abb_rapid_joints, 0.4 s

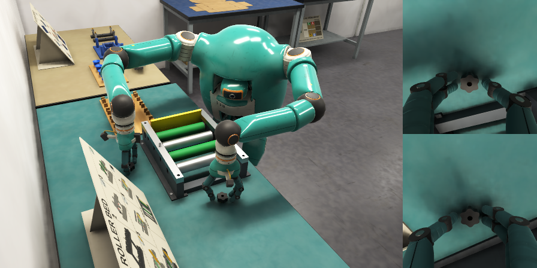R joints 108 59 -80 77 -85 83 22, 609 -220 21, 1 -1 -100, -94 -34 0, 43, tips 0 -30 146, 12 29 147, -12 29 147. L joints 106 43 -71 65 -93 90 -18, 629 123 23, 1 0 -100, 44 -90 1, 43, tips 0 30 146, 12 -30 147, -12 -30 147. Torso joints 390. Base. Camera 1360 319 765, -78 -29 -56, -36 93 2
T_ROB_R: MoveAbsJ [107.7,58.6,-80.3,76.7,-85.2,83.3,21.6], vmax, fine, tool0;
T_ROB_R: g_MoveTo 42.6;
T_ROB_R: Set_thumb [0.0,-30.4,145.8];
T_ROB_R: Set_index [11.5,29.4,146.7];
T_ROB_R: Set_middle [-11.5,29.2,147.0];
T_ROB_L: MoveAbsJ [106.5,42.7,-70.6,65.2,-92.6,89.6,-18.3], vmax, fine, tool0;
T_ROB_L: g_MoveTo 42.8;
T_ROB_L: Set_thumb [0.0,30.3,145.7];
T_ROB_L: Set_index [11.5,-29.5,146.9];
T_ROB_L: Set_middle [-11.5,-29.6,146.7];
Set_torso [390.1];
Set_base [0.0,0.0,0.0];

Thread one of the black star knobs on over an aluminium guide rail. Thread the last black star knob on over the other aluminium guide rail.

T_ROB_R: g_MoveTo 31.4;
T_ROB_R: Set_thumb [0.0,-24.4,145.8];
T_ROB_R: Set_index [11.5,24.4,146.7];
T_ROB_R: Set_middle [-11.5,23.2,147.0];
T_ROB_L: MoveAbsJ [106.4,42.7,-70.7,65.2,-92.7,89.4,-18.4], vmax, fine, tool0;
T_ROB_L: g_MoveTo 33.0;
T_ROB_L: Set_thumb [0.0,25.3,145.7];
T_ROB_L: Set_index [11.5,-24.6,146.9];
T_ROB_L: Set_middle [-11.5,-24.6,146.7];
Set_base [0.1,0.0,0.0];
